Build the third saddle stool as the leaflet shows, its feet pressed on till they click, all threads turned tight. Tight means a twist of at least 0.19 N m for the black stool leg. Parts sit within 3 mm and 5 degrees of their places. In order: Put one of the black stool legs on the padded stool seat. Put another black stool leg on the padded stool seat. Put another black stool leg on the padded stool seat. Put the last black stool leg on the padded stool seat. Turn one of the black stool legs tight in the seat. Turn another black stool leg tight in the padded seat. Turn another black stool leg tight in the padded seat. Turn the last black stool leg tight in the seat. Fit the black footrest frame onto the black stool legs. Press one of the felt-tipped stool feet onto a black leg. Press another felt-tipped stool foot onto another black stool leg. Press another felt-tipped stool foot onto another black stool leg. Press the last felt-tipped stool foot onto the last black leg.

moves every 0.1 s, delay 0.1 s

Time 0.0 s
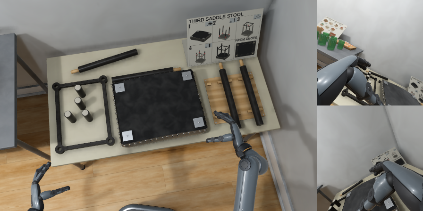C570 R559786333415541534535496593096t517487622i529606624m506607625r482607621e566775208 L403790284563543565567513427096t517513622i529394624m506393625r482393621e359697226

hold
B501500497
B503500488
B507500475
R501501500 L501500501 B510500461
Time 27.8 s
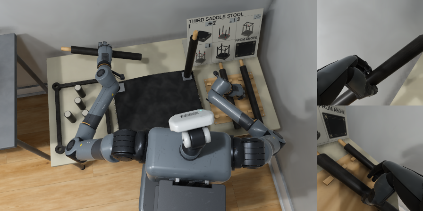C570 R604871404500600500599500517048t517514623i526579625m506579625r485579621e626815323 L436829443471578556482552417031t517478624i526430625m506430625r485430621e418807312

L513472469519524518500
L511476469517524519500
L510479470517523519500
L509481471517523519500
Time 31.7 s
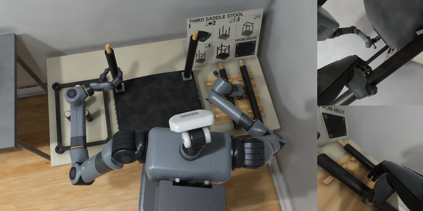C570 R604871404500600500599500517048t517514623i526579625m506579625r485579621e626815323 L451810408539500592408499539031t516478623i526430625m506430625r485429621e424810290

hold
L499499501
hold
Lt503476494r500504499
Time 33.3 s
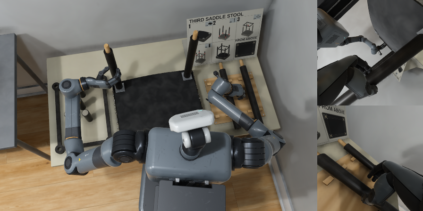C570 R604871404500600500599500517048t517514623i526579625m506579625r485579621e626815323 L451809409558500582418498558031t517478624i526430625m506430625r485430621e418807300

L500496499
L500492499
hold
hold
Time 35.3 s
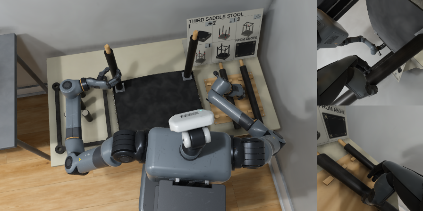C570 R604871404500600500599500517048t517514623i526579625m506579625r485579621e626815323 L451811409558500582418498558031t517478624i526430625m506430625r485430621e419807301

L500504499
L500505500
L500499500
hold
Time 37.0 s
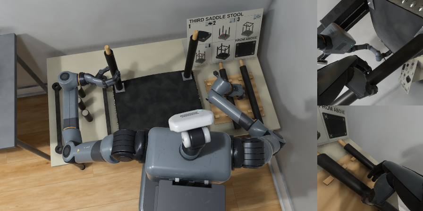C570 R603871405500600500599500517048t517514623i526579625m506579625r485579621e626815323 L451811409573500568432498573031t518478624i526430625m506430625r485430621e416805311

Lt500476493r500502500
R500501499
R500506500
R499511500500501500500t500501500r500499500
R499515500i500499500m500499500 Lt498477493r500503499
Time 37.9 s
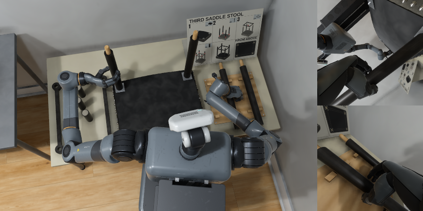C570 R603879405500600499599500515043t517517623i526576625m506576625r485576621e623817324 L451811409573500568432499573031t518477623i526430625m506430625r485429621e416805311

Rt500504500i500495500m500495500r500495500
R500500499i500501500m500500499r500498500
Rt499500500i500499500m500499500
Rt500509498i500495499m500498499r500498499
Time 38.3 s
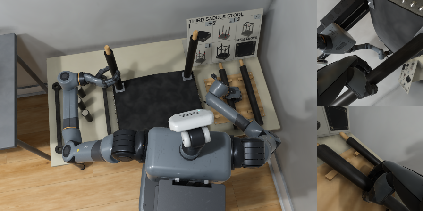C570 R603881405500600499599500515034t517521623i526572625m506572625r485571621e623817324 L451811409573500568432499573030t518477623i526430625m506430625r485429621e416805311

Rt501517496i499490498m500494499r500497499
Rt502523494i499488497m500493498r500496499 Lt497477493
hold
R501496500t502522494i499487497m500492498
R501492500
R500486500
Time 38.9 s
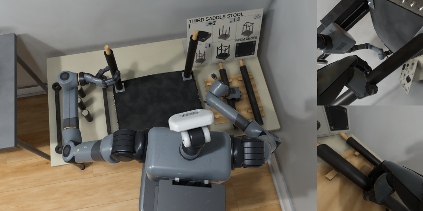C570 R603881405500600499599500515032t517522623i526571624m506571624r485571621e623817324 L451811409573500568432499573030t518477623i526430625m506430625r485429621e416805311

R500482499
R500479499e506495502
R501480500 Lt496478493i500513496
R501487500
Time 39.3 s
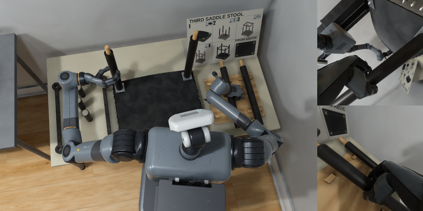C570 R603873405500600500599500515032t517522623i526570624m506571624r485571621e624816324 L451811409573500568432499573030t518477623i526430625m506430625r485429621e416805311

hold
R500498499
hold
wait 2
R502485498495497503500 L500499499t498489498i500507499m500504499r500501500
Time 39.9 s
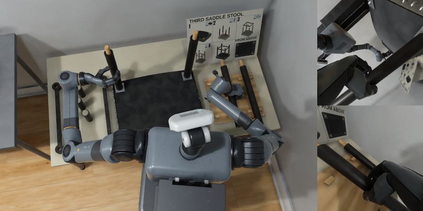C570 R603871405500600499599500515032t517522623i526570624m506571624r485571621e625816324 L451811409573500568432499573031t517477623i526430624m506430625r485429621e416805311

R504470496488493507500 L500501499t501500500i500501500m500501500r500501500
R505457493483489509500 Lt500501500i500499500m500499500r500499500
R504450490480486511500e527469514 L498501497t500501500i500499500m500498500r500498500
R501446487480484511500e541444522 L489501489t499501500i500498500m500498500r500497500
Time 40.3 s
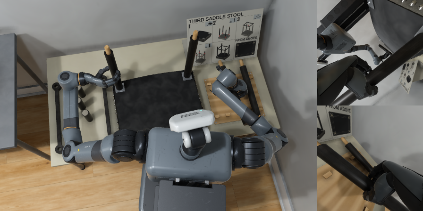C570 R604855401489597476594518528032t517522623i526570624m506571624r485571621e632808327 L450811409573499568432498573035t518480623i526428625m506428625r485428621e416805311

R498444484480482511500e541433522 L478501479498499501500t500502500i500498500m500497500r500497500
R492444481481481511500e530437518 L466498472491496504500t500508500i501491500m500492500r499492500
R485444482483481512500e520442516 L459494473482493508500t500502500i500498500m500498500r500498500
R478446483486480512500e513445515 L462489485474489512500t499505500i501495500m500495500r500495500
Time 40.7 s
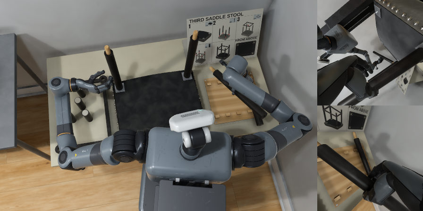C570 R601835394485586451582538543032t517522623i526571624m506571625r485571621e643788334 L439811400570509571429502570045t518484624i526422625m506422625r485422621e414801305

R473448483488480512500e507448514 L468485500470486515500
R466452483491480513500e502448514 L474483512468485516500
R459455484493480515500e499451513 L478483519467484517500
R453458484496481516500 L482482525468484517500
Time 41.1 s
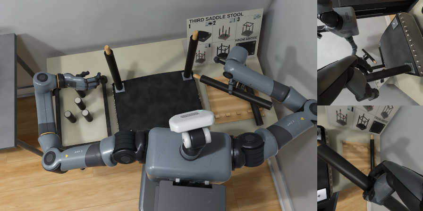C570 R585811385489574434553560559032t517522623i526571624m506571625r485571621e647760341 L424806402544561566413512547051t517487624i527420625m506419625r484419621e403778302

R452462485498483516500 L487483528470485517500
R460473488499488514500e493484510 L492488524476488514500
R470482492500492511500 L495491519483491510500
R474486493501494509500 L496494515486493508500
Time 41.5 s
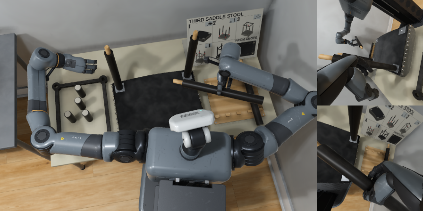C570 R569799380489572431528569567032t517522623i526571624m506571625r485571621e644754346 L419801412518588543404507527051t517487624i527420625m506419625r484419621e401757317

R474488493501495508500 L496495514487493508500e504486525
R473488493501495509500 L495494515487493508500e504502526
R469488492502495511500 L496496517486493508500
R465488491502494513500 L498497518486494508500
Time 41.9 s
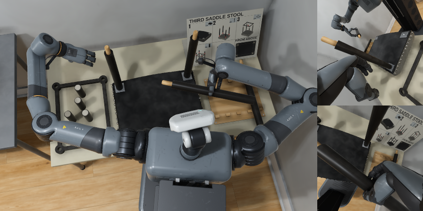C570 R558795377486571431515570570032t517522623i526571625m506571625r485571621e642755348 L417800417506596528402501518051t517487624i527420625m506419625r484419621e402754326

R462488491503494514500 L500499518486494508500
R453489488504494517500e487515514 L501503516486494508500
R444490485504494521500e486522515 L501506513487495507500
R440492483504495523500e486525514 L501504507492497505500
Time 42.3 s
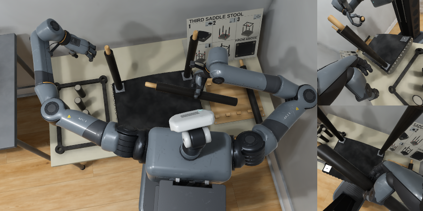C570 R539790372476571433492567574032t517522623i526571625m506571625r485571621e638759353 L416801423492600506401492510051t517487624i527420625m506419625r484419621e407759341

R441496482504497524500 L501501502497499502500
R442499481504498525500
R443503481504499526500
R444507481503499526500
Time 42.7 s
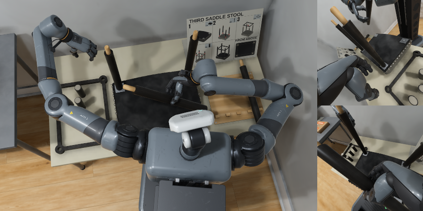C570 R513788365455562436465554577032t517522623i526571624m506571625r485571621e631770359 L416802424489599500401489509051t517487624i527420625m506419625r484419621e409761347

R445511480502500527500
R447514478502500528500
R449516477502500529500
R451519476501501529500
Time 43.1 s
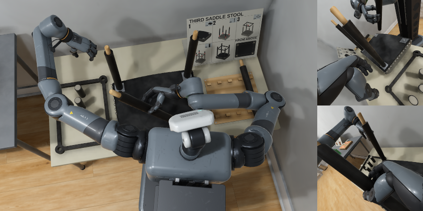C570 R488792356435542437446534577032t517522623i526571624m506571625r485571621e621789358 L416802424489599501401489509051t517487624i527420625m506419625r484419621e409761346

R455521475501501529500
R462522476501501527500
R470522480501501524500
R480519485500501519500
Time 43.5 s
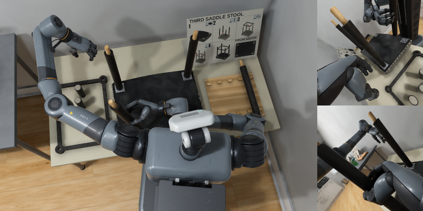C570 R468801346423511438438506578032t517522623i526570624m506571625r485571621e606818339 L416802424490599501401489509051t517487624i527420625m506419625r484419621e409761346

R488516489500501513500t503522495m500491497
R494510494
R498504497
R499501499
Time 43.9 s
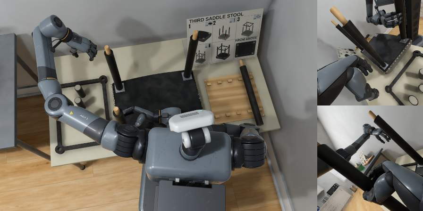C570 R465805344421502438438498578032t517522623i526570624m506570624r485571621e604822335 L416802424490599501401489509051t517487624i527420625m506419625r484419621e409761346

R500501499
R500501500
hold
hold
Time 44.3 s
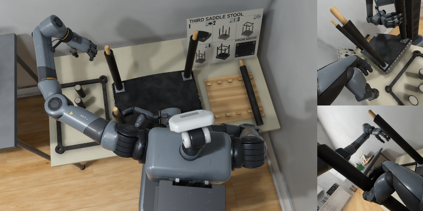C570 R464806343421502438438499579032t517522624i526570624m506570624r485570621e603822334 L416802424490599501401490509051t517487624i527420625m506419625r484419621e409761346

R500499499
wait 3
R500500501500500501500
R500500503
R500500504499500501500
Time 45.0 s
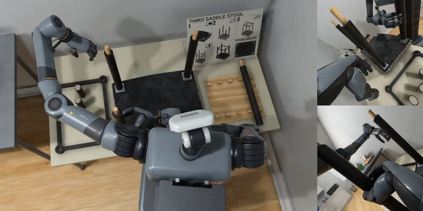C570 R464806344421502438438498579032t517522624i526570624m506570624r485570621e603822334 L416802424490599501401490509051t517487624i527420625m506419625r484419621e409761346

R500500504
R500501502
R500502501
R500503500
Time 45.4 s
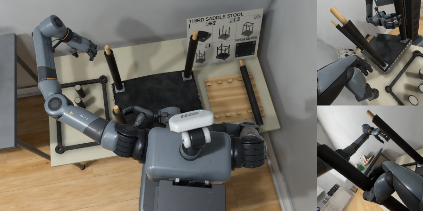C570 R464806345421501438438498579032t517522624i526570624m506570624r485570621e603821336 L416802424490599501401490509051t517487624i527420625m506419625r484419621e409761346

R500504500
R500504500
R500504499
R500504499
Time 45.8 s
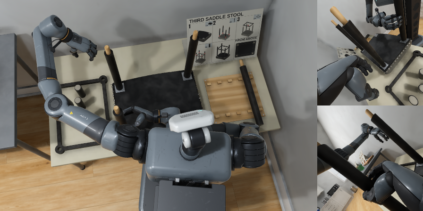C570 R464808345421501438438498579032t517522624i526570624m506570624r485570621e604821336 L416802424490599501401490509051t517487624i527420625m506419625r484419621e409761346

R500504500
R501504500
R501504500
R500504500
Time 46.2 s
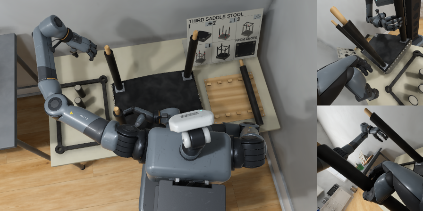C570 R464810345421500438438498579032t517522624i526570624m506570624r485570621e604821336 L416802424490599501401490509051t517487624i527420625m506419625r484419621e409761346

R500506499
R500499499
hold
hold
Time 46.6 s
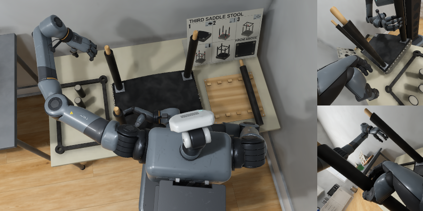C570 R464810345421501438438498579032t517522624i526570624m506570624r485570621e604821336 L416802424489599501401489509051t517487624i527420625m506419625r484419621e409761346

hold
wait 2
R500499498500505500500
R501499496500511501500
R501498495500514501500t502523494r500498500
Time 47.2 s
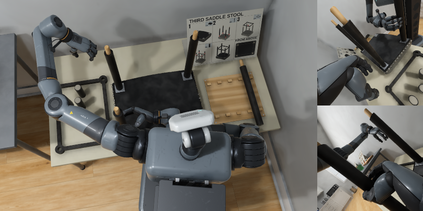C570 R464810345420501440440498580032t517522624i526570624m506570624r485570621e603823332 L416802425490599501401490509051t517487624i527420625m506419625r484419621e409761346

R500498496500513500500
R500496497500508500500
R500494498
R499494498
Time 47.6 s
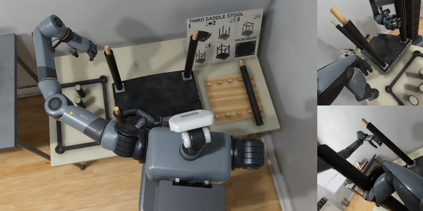C570 R464810345411501455455498589032t517522624i526571625m506571624r485571621e598831308 L416802424490599501401490509051t517487624i527420625m506419625r484419621e409761346

R499494498
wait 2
R500497499500500501500t502511498i500494499m500495499r500498500
R500500500500500500500t501500500i500500501m500499500r500499500
R500500500t500499500i500501500m500501500r500501500
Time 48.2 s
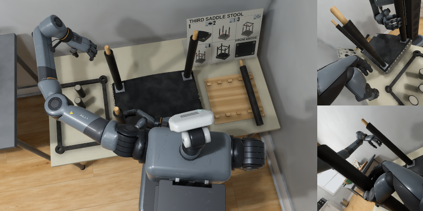C570 R464810345411501455455499589033t517521624i526571625m506571625r485571621e598831308 L416802424490599501401490509051t517487624i527420625m506419625r484419621e409761346

R503500501t500499500i500501500m500502500r500502500
R515500507t500499500i500502500m500502500r500503500
R529501514501499500500t500498500i500502500m500502500r500503500
R543507520509496497500t500492500i501508500m500508500r499508500
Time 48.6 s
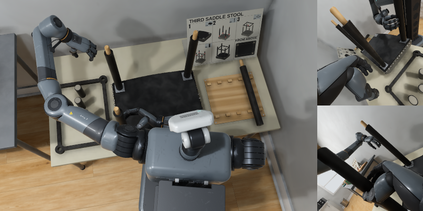C570 R469810347411501455455499589037t516520624i526573625m506573625r485574621e600831309 L416802424490599501401490509051t517487624i527420625m506419625r484419621e409761346

R551512522517493494500t500498500i500502500m500502500r500501500
R555516523520492493500t500497500i500503500m500503500r500503500
R557519522520492492500
R558521522519492491500
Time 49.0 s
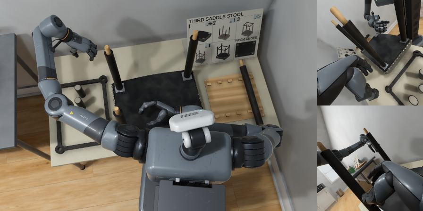C570 R490817356416521449446482582046t516516624i526578625m506578625r485578622e626813330 L416802424490599501401490509051t517487624i527420625m506419625r484419621e409761346

R558521522518492491500
R558521523517492491500e522427522
R558520522517492490500e515439511
R558521520517492489500e511451503
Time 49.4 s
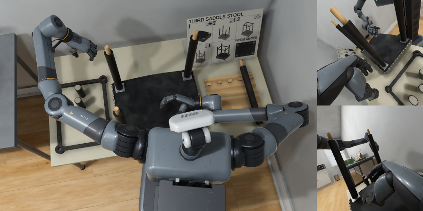C570 R519827366428548450433469567047t516515624i526578625m506579625r485579621e643774344 L416802424490599501401489509051t517487624i527420625m506419625r484419621e409761346

R558521519516492489500
R557521519516492489500
R557521520516492489500
R557522520516493489500
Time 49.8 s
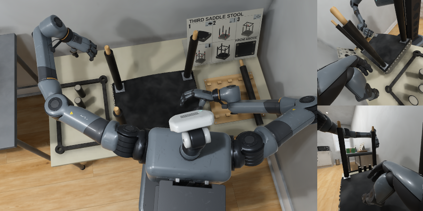C570 R543837375442570458421466551047t516515624i526578625m506579625r485579621e646760342 L416802424490599501401490509051t517487624i527420625m506419625r484419621e409761346

R558522519517493489500
R557521519517493489500
R557520519516493490500
R557520519516493490500
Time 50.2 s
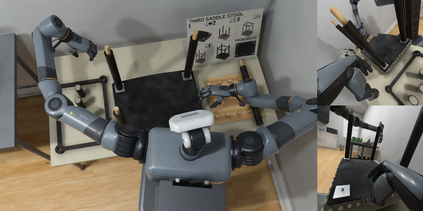C570 R566845383456585471413468537047t516515624i526578625m506579625r485579621e648756338 L416802424490599501401489509051t517487624i527420625m506419625r484419621e409761346

R556520520516493490500
R556519520517493490500e502499496
R556519520517493491500e501502498
R556519521517493491500e501504499
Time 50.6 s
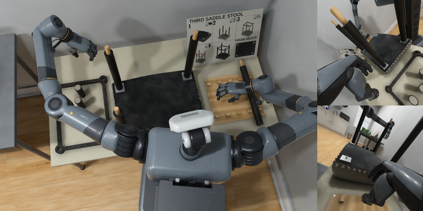C570 R591854392471595490406473520047t516515624i526578625m506579625r485579621e650755335 L416802424490599501401489509051t517487624i527420625m506419625r484419621e409761346

R555519521516492491500
R555519520516492490500
R554519520516491490500
R549517518515490491500
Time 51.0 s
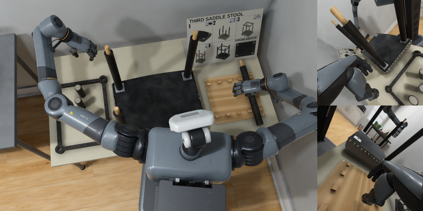C570 R619863403486598514401485501047t516515624i526578625m506579625r485579621e650761336 L416802424490599501401490509051t517487624i527420625m506419625r484419621e409761346

R541516516514490492500
R530514511512491492500
R519512507510492492500
R510507504506495495500
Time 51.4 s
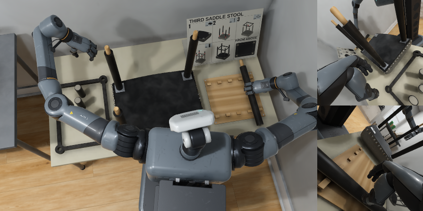C570 R632869409492595529401496487047t516515624i526578625m506579625r485579621e648765337 L416802424489599501401489509051t517487624i527420625m506419625r484419621e409761346

R505503502502498498500
R502501501
R501501500
hold
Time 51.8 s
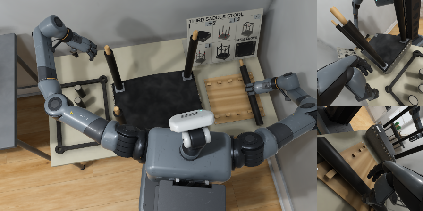C570 R634871410494595532401500483047t516515624i526578625m506579625r485579621e648767338 L416802424489599501401489509051t517487624i527420625m506419625r484419621e409761346

hold
hold
R498506502
R497513503t500501500m500499500r500499500
R496519503500501500500
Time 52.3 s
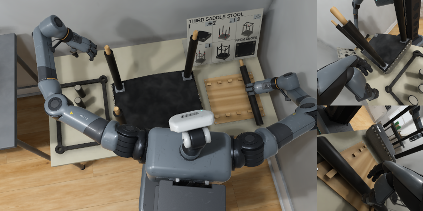C570 R634872410494595532401500484047t516515624i526578625m506579625r485579621e647769339 L416802424490599501401489509051t517487624i527420625m506419625r484419621e409761346

R497520503t500504500i500496500m500497500r500497500
R498518502t500505500i499494500m500494500r500494499
R499515500t500505500i499494500
R500509500t500505500i499494500m500494500r500495500
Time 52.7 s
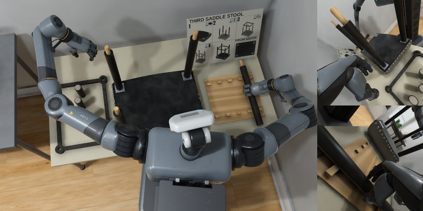C570 R633880411495595532401500485041t516518624i526575625m506575625r485576621e645775340 L416802424489599501401489509051t517487624i527420625m506419625r484419621e409761346

Rt500504500i500499500m500494500r500496500
Rt501500500i500498500m500499500r500495500
Rt501509498i499493498m500498498r501494500
R500500500t502518496i499488497m500495498
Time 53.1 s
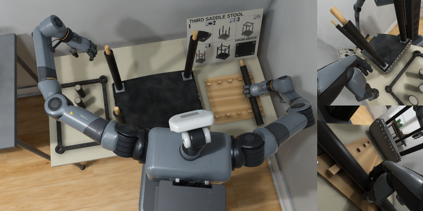C570 R633882411495595532401500485035t517520624i526571625m506572625r485569621e644777341 L416802424490599501401489509051t517487624i527420625m506419625r484419621e409761346

Rt502524493i499486496m500493497r500497499
Rm500493498r500496499
R500499500t502524494i499486497m500492498
R500496500t502523494
R500492500
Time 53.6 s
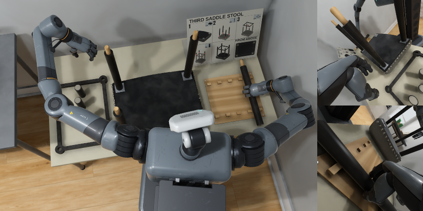C570 R633882411495595532401500484032t517522623i526570625m506571624r486568621e644777341 L416802424489599501401489509051t517487624i527420625m506419625r484419621e409761346

R500487500m500493498
R500482500
R500479500e506482497
R500479500e505481498
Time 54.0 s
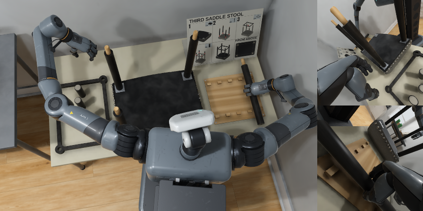C570 R633876411495595532401500485031t517522623i526569625m506570625r486568621e646770339 L416802424489599501401489509051t517487624i527420625m506419625r484419621e409761346

R500487499
R500495499500500500500
hold
hold
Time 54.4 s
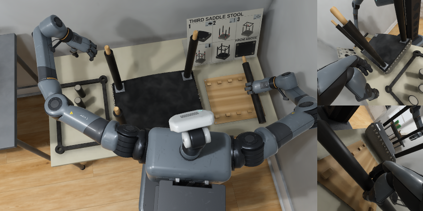C570 R633872411495595532401500485031t517522623i526569625m506570625r486568621e647767339 L416802424489599501401489509051t517487624i527420625m506419625r484419621e409761346

R498483498505499501500
R494466495510498504500
R488452489515497507500
R481447482518495510500
